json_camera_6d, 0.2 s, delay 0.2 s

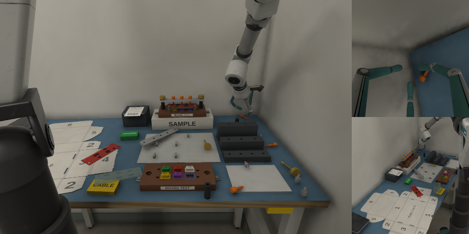R 364 -46 1018, 42 44 79, -61 78 -11, 44, tips 0 -28 199, 25 14 200, -24 14 200. Base. Camera 435, -4 -91 -41
{"arm": {"position": [0.364, -0.046, 1.018], "rotation": [0.670, 0.432, -0.604, -0.609, 0.785, -0.114], "gripper": 0.044, "thumb": [0.000, -0.028, 0.199], "index": [0.025, 0.014, 0.200], "middle": [-0.024, 0.014, 0.200]}, "base": [0.000, 0.000, 0.000]}

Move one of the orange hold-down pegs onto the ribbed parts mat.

{"arm": {"position": [0.360, -0.046, 1.016], "rotation": [0.610, 0.472, -0.636, -0.701, 0.697, -0.154], "gripper": 0.030, "thumb": [0.000, -0.021, 0.199], "index": [0.018, 0.010, 0.200], "middle": [-0.017, 0.010, 0.200]}, "base": [0.000, 0.000, 0.000]}
